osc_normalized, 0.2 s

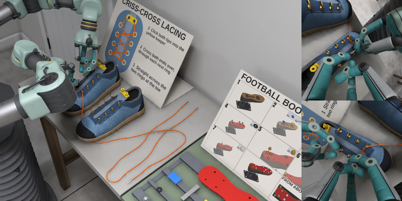R 452 119 96, 58 21 -79, -67 -44 -61, 7, tips 0 24 113, 5 1 144, -6 1 144. L 486 147 122, -32 -45 -83, -81 -33 49, 21, tips 0 -28 100, 12 -7 146, -12 -7 146. Base. Camera 461 -954 1000, 18 69 -70, 97 -26 0

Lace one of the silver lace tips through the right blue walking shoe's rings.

[0.015, 0.007, -0.001, 0.039, -0.080, 0.006, 0.75, 0.000, 0.000, 0.000, 0.000, 0.000, 0.000, 0.000, 0.000, 0.000, 0.000, 0.000, 0.000, 0.000, 0.000, 0.000, 0.71, 0.000, -0.001, 0.006, 0.000, 0.000, 0.000, 0.000, 0.000, 0.000, 0.000, 0.000, 0.000]
